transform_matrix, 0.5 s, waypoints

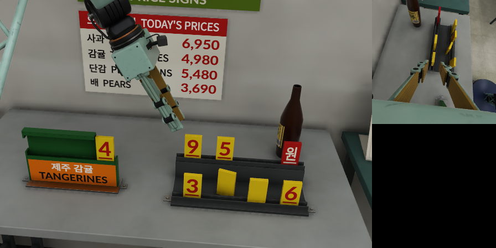R 833 -204 188, -1 -49 -87, -100 1 1, 40. Camera -213 -292 774, 87 5 -50, 7 -100 3
matrix: -0.003 -1.000 -0.015 0.833 -0.870 0.010 -0.492 -0.204 0.492 0.011 -0.870 0.188; gripper: 0.040

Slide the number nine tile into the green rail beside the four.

matrix: 0.002 -1.000 0.005 0.835 -0.863 -0.004 -0.504 -0.263 0.504 -0.003 -0.863 0.133
